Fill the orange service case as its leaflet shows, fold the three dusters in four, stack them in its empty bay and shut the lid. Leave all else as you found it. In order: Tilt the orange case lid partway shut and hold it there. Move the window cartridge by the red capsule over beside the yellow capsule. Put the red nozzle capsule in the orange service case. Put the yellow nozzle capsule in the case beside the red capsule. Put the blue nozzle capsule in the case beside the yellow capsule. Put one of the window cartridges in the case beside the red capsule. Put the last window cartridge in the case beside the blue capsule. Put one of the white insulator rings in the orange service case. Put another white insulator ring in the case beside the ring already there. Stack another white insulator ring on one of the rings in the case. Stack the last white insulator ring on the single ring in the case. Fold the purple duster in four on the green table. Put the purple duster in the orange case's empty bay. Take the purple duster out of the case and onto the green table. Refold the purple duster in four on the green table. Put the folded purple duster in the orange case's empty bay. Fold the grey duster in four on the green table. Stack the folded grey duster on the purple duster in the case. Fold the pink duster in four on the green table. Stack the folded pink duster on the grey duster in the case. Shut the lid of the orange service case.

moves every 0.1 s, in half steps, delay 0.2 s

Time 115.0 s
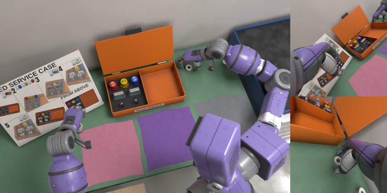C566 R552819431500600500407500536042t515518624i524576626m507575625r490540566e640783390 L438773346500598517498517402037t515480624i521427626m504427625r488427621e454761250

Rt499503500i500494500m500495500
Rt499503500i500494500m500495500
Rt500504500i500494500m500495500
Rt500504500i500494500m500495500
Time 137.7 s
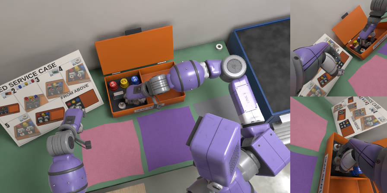C566 R488812384501599510401500510024t515526624i524565625m506565624r490543556e585759393 L438773346500598517498517402037t515480624i521427626m504427625r488427621e454761250

hold
hold
Rt500507499i499497499m500496499
Rt499500500i500499500m500499500
Rt500499500i500501500m500501500
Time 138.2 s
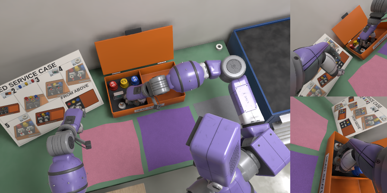C566 R488813384501599510401500510025t515525624i523565625m506565624r490543556e584759394 L438773346500598517498517402037t515480624i521427626m504427625r488427621e454761250

Rt500499500i500502500m500502500
Rt500499500i500503500m500503500
Rt500498500i500503500
hold
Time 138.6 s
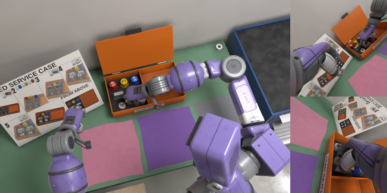C566 R488813384501599510401500510030t514523624i524568625m506568625r490543556e584759394 L438773346500598517498517402037t515480624i521427626m504427625r488427621e454761250

Rt501500500i500502500m500502500r500499504
Rt501500500i500502500m500503500r500498506
Rr500498508
hold
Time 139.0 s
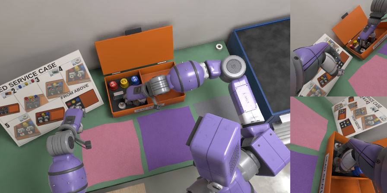C566 R488813384501599510401500510033t515522624i524570625m506570625r490542559e584759394 L438773346500598517498517402037t515480624i521427626m504427625r488427621e454761250

Rr500500504
Rr500500502
R502498499i500501500
R502494499r500500501
R503486500
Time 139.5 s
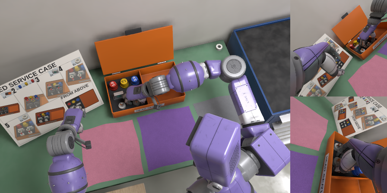C566 R488813384501599510401500510034t515522624i524571625m506571625r490540565e585759394 L438773346500598517498517402037t515480624i521427626m504427625r488427621e454761250

R503478500
R500472500
R499466498e501478494
R499472498
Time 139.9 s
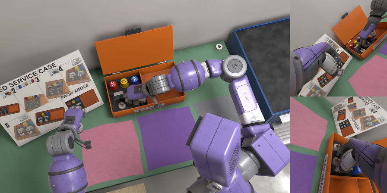C566 R488810384501599510401500510035t515522624i524572625m506571625r490541566e585757393 L438773346500598517498517402037t515480624i521427626m504427625r488427621e454761250

R500484500
hold
hold
hold
